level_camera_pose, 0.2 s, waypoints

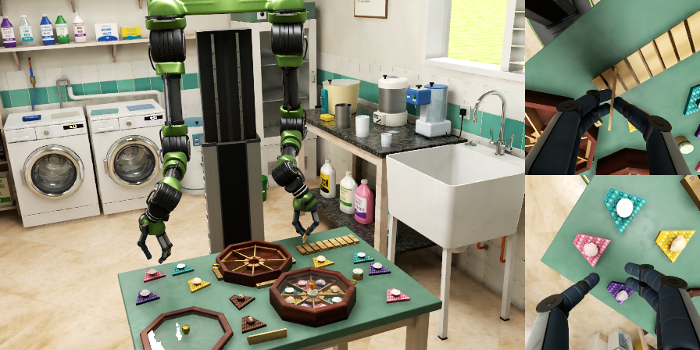R -393 825 1587, 0 100 1, 92 0 -39, 35, tips 0 -27 145, 12 25 147, -12 25 147. L 126 844 1776, 1 100 0, 96 -1 -29, 0, tips 0 8 145, 12 -7 146, -12 -8 146. Base. Camera 1747, -1 33 94, 100 4 0
R402706647500600501592500461035t500500500i500500500m500500500 L531711694501600500596499471000t500500500i500500500m500500500 B500500500

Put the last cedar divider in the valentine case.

R402706647500600501592500461036 L516711688500600500587500450000t500486494i500511495m500512494
